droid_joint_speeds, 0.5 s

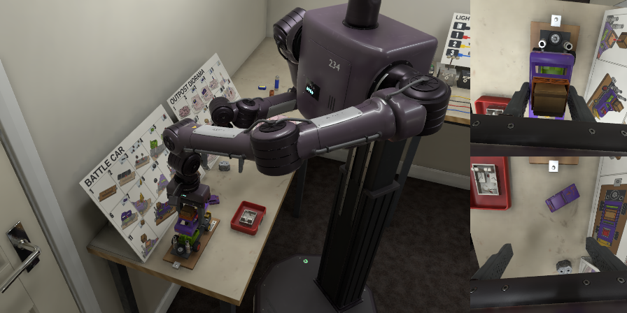R joints -26 13 -9 132 29 -105 117, 303 -236 121, 0 0 -100, 75 -66 0, 110. L joints 81 -9 -108 60 -71 1 22, 475 -84 107, -1 1 -100, 67 -74 -1, 53. Torso joints 854. Base. Camera 707 668 946, -35 -70 -62, -89 45 0

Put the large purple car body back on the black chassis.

[0.00, 0.00, 0.00, 0.00, 0.00, 0.00, 0.00, 0.00, -0.04, -0.05, -0.03, -0.09, 0.03, 0.01, -0.03, 0.61, 0.000, 0.000, 0.000, 0.000]
